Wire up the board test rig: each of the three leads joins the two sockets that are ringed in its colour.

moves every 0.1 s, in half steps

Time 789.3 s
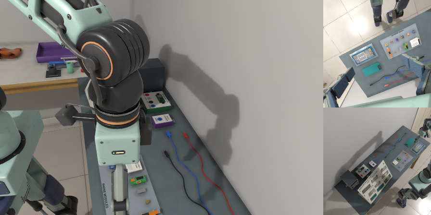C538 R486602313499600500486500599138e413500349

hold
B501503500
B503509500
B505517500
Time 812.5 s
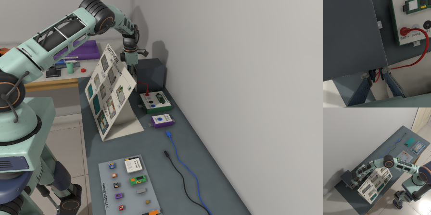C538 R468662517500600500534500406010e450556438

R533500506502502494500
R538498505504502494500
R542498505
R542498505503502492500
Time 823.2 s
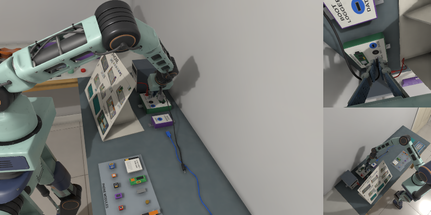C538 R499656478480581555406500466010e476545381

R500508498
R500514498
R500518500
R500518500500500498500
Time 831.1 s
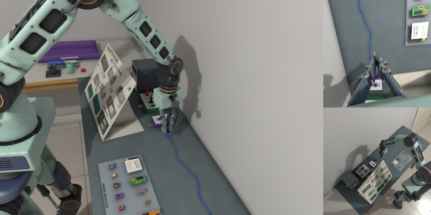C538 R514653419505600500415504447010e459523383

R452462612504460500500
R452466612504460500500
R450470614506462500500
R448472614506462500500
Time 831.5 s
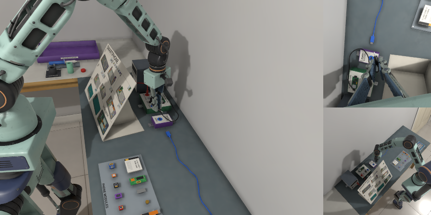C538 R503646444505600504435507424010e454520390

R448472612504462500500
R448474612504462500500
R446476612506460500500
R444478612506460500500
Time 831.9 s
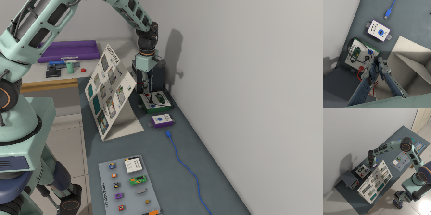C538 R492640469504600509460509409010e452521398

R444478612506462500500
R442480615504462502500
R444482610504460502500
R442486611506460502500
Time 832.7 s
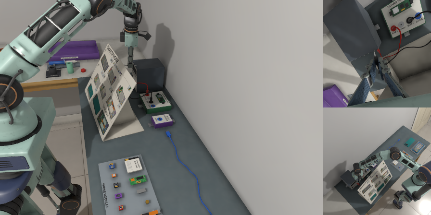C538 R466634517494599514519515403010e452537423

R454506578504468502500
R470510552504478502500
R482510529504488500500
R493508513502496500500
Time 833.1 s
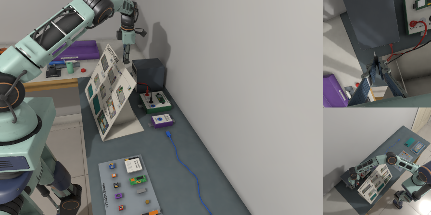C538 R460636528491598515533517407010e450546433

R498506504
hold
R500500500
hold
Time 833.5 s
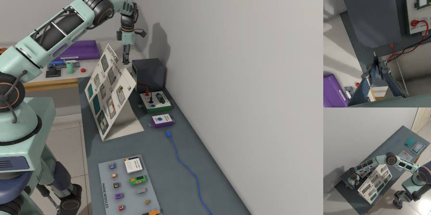C538 R460636528491598515533517407010e450547433

R500502500
R502518502
R502536504
R501556508502500496500
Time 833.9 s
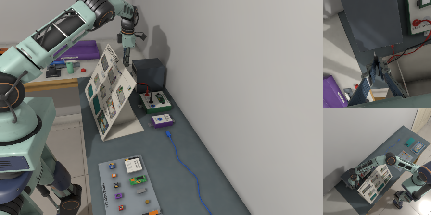C538 R461641529491598515533517407010e451549434

R499568512504500494500
R499570512504500494500
R497564510502500496500
R497552508502502494500
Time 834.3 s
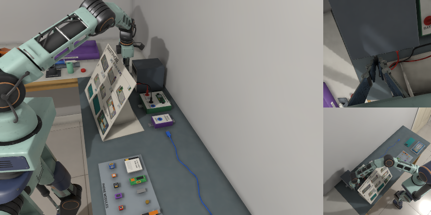C538 R460656531495598517533517407010e451555438

R499540508502502494500
R498530506
R500522504
R502512502
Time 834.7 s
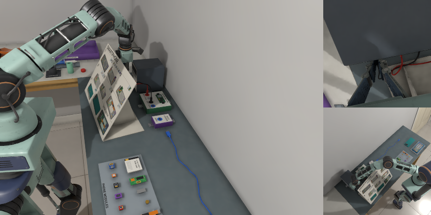C538 R460662532497599517533517407010e450558440

hold
hold
R502500500502502500500
R504500502
R508498503500502500500
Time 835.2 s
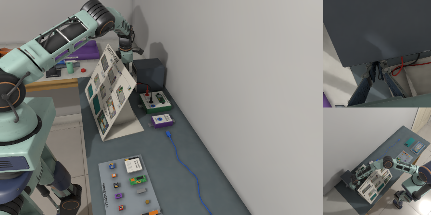C538 R460662532498598518532518407010e450558440

R510500505
R508500503
R506500504
R506500502
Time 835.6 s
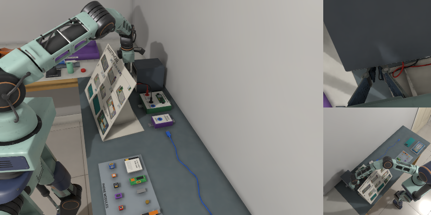C538 R462662533497598518532517407010e450560440

hold
R502500502500500498500
hold
hold
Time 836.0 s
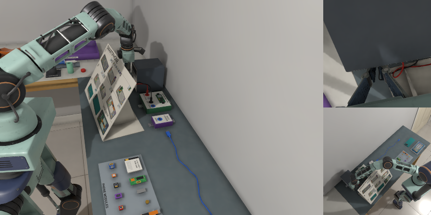C538 R462662533498598517532517407010e450560441

R508500501
R514498501
R520498503502502498500
R526498502502502496500
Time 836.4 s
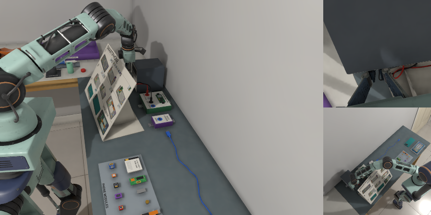C538 R463662533498598518532517407010e450561441

R532496502502502494500
R538496503504504494500
R538494501504504494500
R542494503503504492500
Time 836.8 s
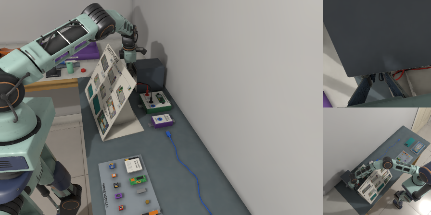C538 R464662534497598518532518407010e451562441

hold
R542494503
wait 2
R522496502502502496500
R506500502500500498500
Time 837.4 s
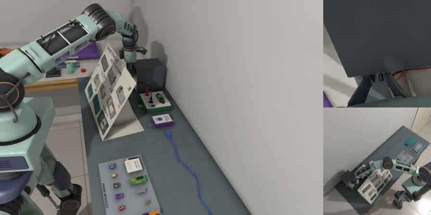C538 R464662534497598518532518407010e451562440

R502500500
R504500500500502500510
R504500500500502500509
hold
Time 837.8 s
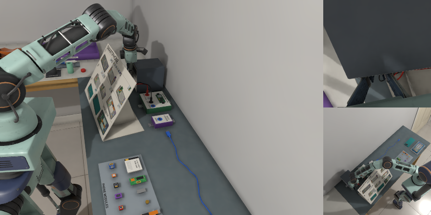C538 R465662533497598518531518407020e451562440

hold
R500498500
R500492498
R500482496
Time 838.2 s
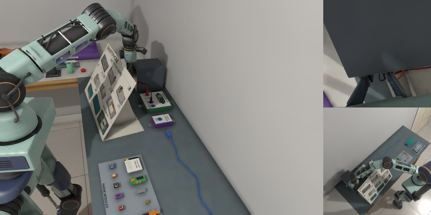C538 R465662533497598518531518407019e451561440

R499458490
R497436482500502500510
R494414470500512500500
R491402461498526500500
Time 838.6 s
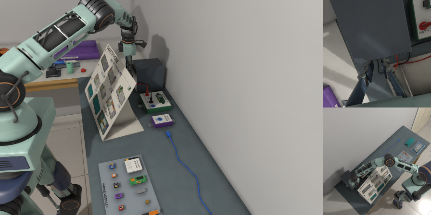C538 R464649530498598519528518406029e450550435

R493408454498548502500
R495426454496566502500
R501442456496576502500
R503452458496578502500
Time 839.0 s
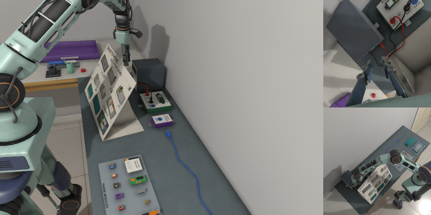C538 R463632520506598516483517403030e443532427

R505460458496578502500
R509464457496578502500
R509468457498578502500
R511474455498580504500
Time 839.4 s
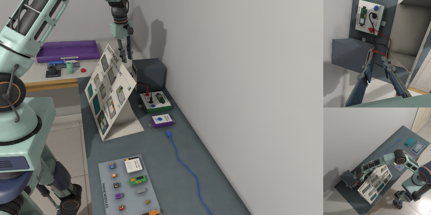C538 R465624510512599509432515429030e435524424

R515478455498580504500
R517480453498580502500
R519484453498580502500
R521486452500580504500
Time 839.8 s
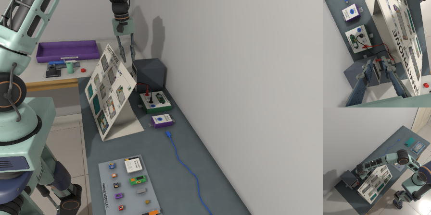C538 R468619500513599501403513481030e431520422

R523490452500580504500
R523494452498578504500
R525498452498580504500
R526498450498580504500
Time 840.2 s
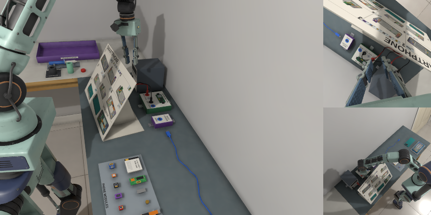C538 R473618490509599494409510540030e430518420

R528502448496580504500
R530504446494580506500
R532510447497578508500
R536512445499578510500
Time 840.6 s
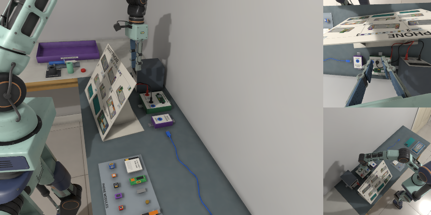C538 R479618478499599489447509584030e432518418

R538514443499580512500
R538516445499578514500
R538522447501576518500
R542524445503576520500
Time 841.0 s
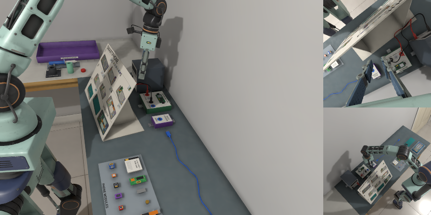C538 R487622466482598494503506600030e440520415

R544528443508576521500
R544530443512572523500
R546534444516568525500
R548538446522566524500
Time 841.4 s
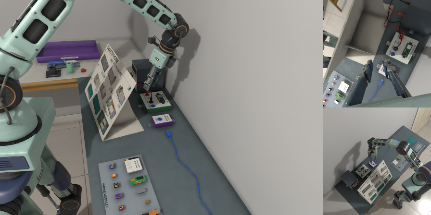C538 R497629454468593516555504584030e450523406

R548542446526562524500
R548542446530558524500
R548548448536554521500
R548552450542548521500
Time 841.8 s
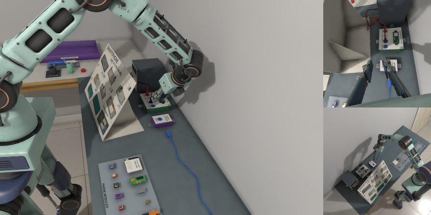C538 R508638442467579551586502552030e463529391

R547556452546536519500
R547562452547526517500
R543568459547514517500
R539574463545504515500e567656435
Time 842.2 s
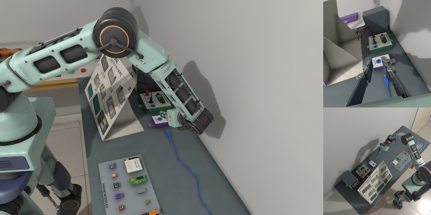C538 R517651432471551581594501534030e479551372

R528574472533500510500
R517568483521502507500
R508544493
R504526498
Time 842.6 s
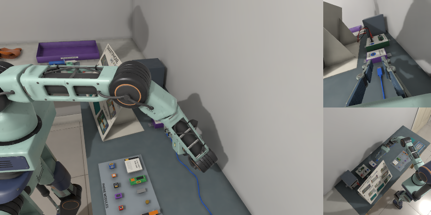C538 R522665428469534589594500533030e486575365

R502510500
hold
hold
R498512500500500500495
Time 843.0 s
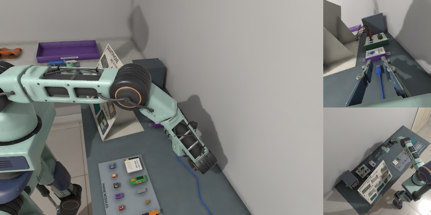C538 R522666428469534589594500533029e486576365

R496526500
R494534500
R496536500
R498528500
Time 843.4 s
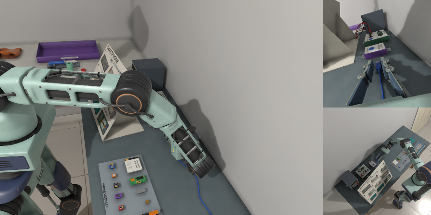C538 R521673428469534589594500533025e487582365

R500518500
hold
hold
R500508500498500498475
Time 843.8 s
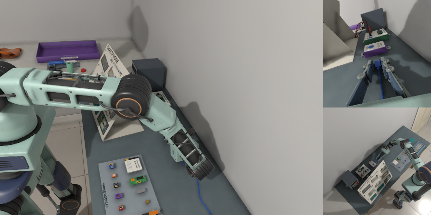C538 R521674428469533589594500533025e487584365

hold
hold
hold
hold
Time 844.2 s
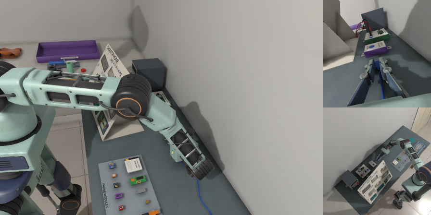C538 R521674428468533589594500533015e487584365

hold
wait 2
R502496500
R500484500494500498500
R498474502471500490500
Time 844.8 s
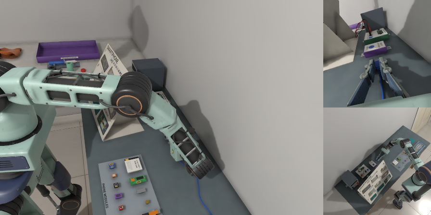C538 R521673428469535588594500533015e486580365

R494474502444500480500
R492478503432504477500
R494482502430510479500
R496486502430518481500
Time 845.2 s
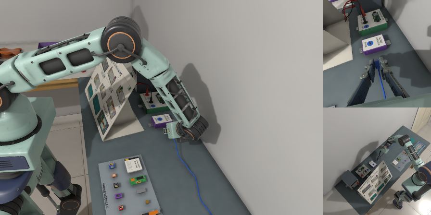C538 R519669428480574564596500529015e478548382

R494486504431524483500
R492486507435528489500
R493486511439532492500e414472639
R493488515446536496500e418502638
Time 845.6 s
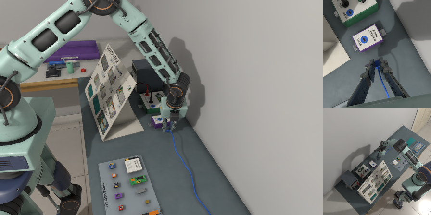C538 R518666429497597524600501509015e460534409

R491486519450540500500
R490484521456548503500
R488482527462556507500
R487480535476566506500
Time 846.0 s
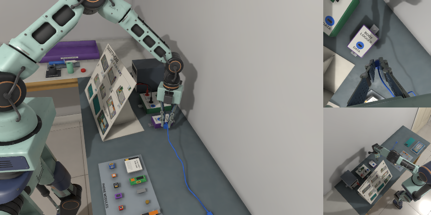C538 R516662433497600491596500473015e447541432

R485480541490574505500
R483480543498576504500
R485480547498578504500
R488486551498576504500
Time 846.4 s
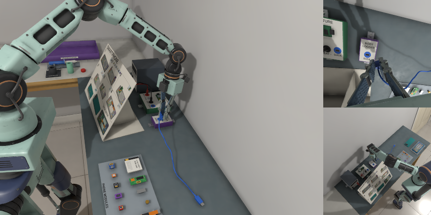C538 R513657443489599490566500425015e444546438

R489496547498570504500
R494506533498548502500
R497512516500524502500
R498510506
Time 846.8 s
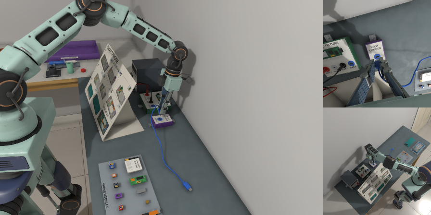C538 R511657450484598494535500406015e445551440

R500504500500502500500
hold
hold
R500506498
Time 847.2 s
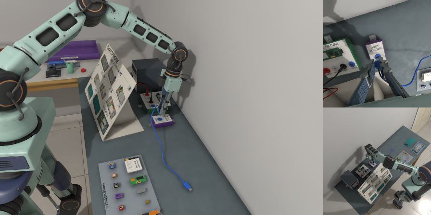C538 R511658450484598494534500406015e445551440

R500512496500498500500
R502516496498498500500
R502516498498498500500
R500516498
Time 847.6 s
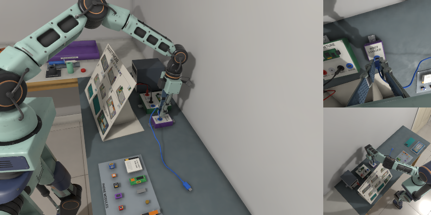C538 R512661450484598493535499406015e445553441

R500514498500498500500
R500512500
R500510500
hold
